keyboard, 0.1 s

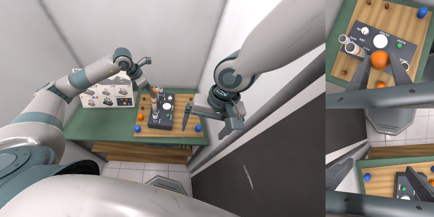R 150 380 193, 0 100 0, -97 0 26, 128. L -56 450 484, 41 89 20, 42 1 -91, 43. Camera 707, 0 78 63, 100 0 0

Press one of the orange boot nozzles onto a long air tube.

L> x10
